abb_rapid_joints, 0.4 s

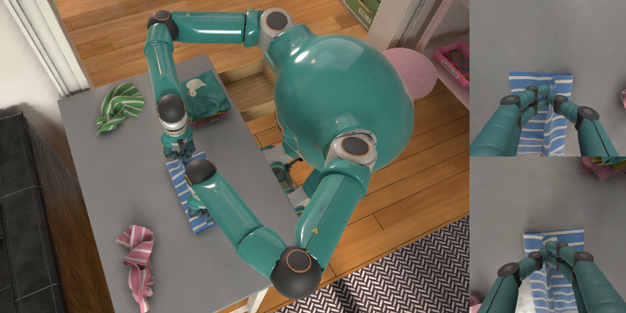R joints 120 50 -74 109 -87 90 81, 468 -41 763, 0 0 -100, -100 -7 0, 0, tips 0 -5 145, 12 4 147, -12 2 146. L joints 128 73 -89 122 -82 79 81, 450 160 762, 0 1 -100, 100 8 0, 0, tips 0 6 145, 12 -5 147, -12 -5 146. Torso joints 276. Base. Camera 516 537 1740, -18 -46 -87, -94 33 2
T_ROB_R: MoveAbsJ [119.5,50.0,-73.9,108.7,-87.1,90.4,81.3], vmax, fine, tool0;
T_ROB_R: g_MoveTo 0.0;
T_ROB_R: Set_thumb [0.0,-4.9,144.9];
T_ROB_R: Set_index [11.5,3.9,147.4];
T_ROB_R: Set_middle [-11.5,2.3,146.3];
T_ROB_L: MoveAbsJ [127.8,73.1,-89.3,122.3,-81.6,79.0,80.6], vmax, fine, tool0;
T_ROB_L: g_MoveTo 0.0;
T_ROB_L: Set_thumb [0.0,5.7,144.5];
T_ROB_L: Set_index [11.5,-5.0,146.9];
T_ROB_L: Set_middle [-11.5,-4.6,146.3];
Set_torso [276.3];
Set_base [0.0,0.0,0.0];

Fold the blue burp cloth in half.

T_ROB_R: MoveAbsJ [117.0,50.5,-75.2,114.9,-89.9,88.5,86.4], vmax, fine, tool0;
T_ROB_R: Set_thumb [0.0,19.7,129.3];
T_ROB_R: Set_index [11.5,-17.7,134.8];
T_ROB_R: Set_middle [-11.5,-16.4,135.3];
T_ROB_L: MoveAbsJ [126.6,73.3,-92.0,128.2,-85.4,75.8,86.1], vmax, fine, tool0;
T_ROB_L: g_MoveTo 0.4;
T_ROB_L: Set_thumb [0.0,-17.3,130.7];
T_ROB_L: Set_index [11.5,15.3,136.3];
T_ROB_L: Set_middle [-11.5,14.4,136.0];
